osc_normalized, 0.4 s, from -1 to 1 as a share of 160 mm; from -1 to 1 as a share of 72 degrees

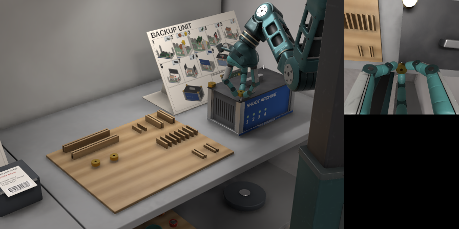R 423 81 157, 0 0 -100, 7 -100 0, 20, tips 0 -19 151, 16 9 151, -15 9 151. Base. Camera -926 557 816, 87 -17 -46, -19 -98 -1

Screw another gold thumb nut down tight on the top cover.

[0.002, 0.002, -0.050, 0.000, 0.000, 0.000, 0.92, 0.000, 0.000, 0.000, 0.000, 0.000, 0.000, 0.000, 0.000, 0.000, 0.000, 0.000, 0.000]
